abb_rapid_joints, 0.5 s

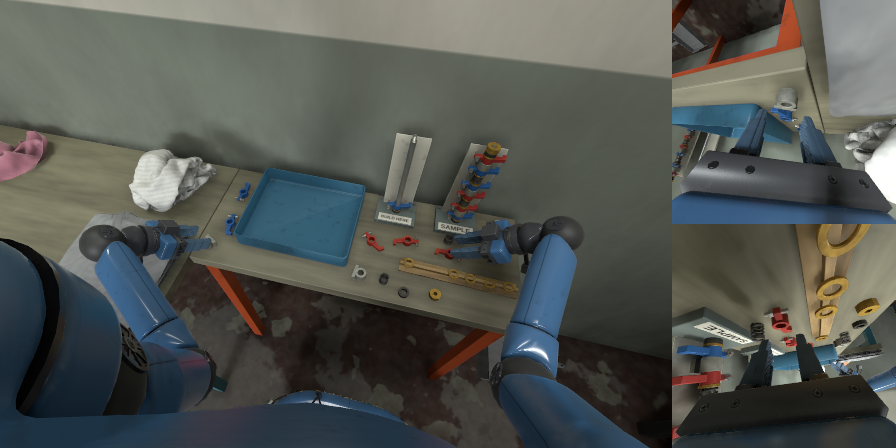R joints 15 22 80 46 -102 -85, 580 -191 55, 13 69 -71, -98 18 0, 34. L joints 55 9 98 45 -98 -74, 451 470 54, 62 -35 -71, 49 87 0, 47. Torso joints 601. Base. Camera 100 17 756, 56 13 -82, 23 -97 0
T_ROB_R: MoveAbsJ [15.5,22.0,80.0,46.0,-101.8,-85.0], vmax, fine, tool0;
T_ROB_R: g_MoveTo 34.4;
T_ROB_L: MoveAbsJ [54.9,8.9,98.3,45.5,-98.4,-73.7], vmax, fine, tool0;
T_ROB_L: g_MoveTo 47.5;
Set_torso [601.5];
Set_base [0.0,0.0,0.0];

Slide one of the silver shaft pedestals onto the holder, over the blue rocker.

T_ROB_R: MoveAbsJ [14.5,21.8,74.3,45.2,-97.0,-88.5], vmax, fine, tool0;
T_ROB_L: MoveAbsJ [53.6,8.5,92.8,44.6,-93.7,-77.7], vmax, fine, tool0;
Set_base [0.1,0.0,0.0];
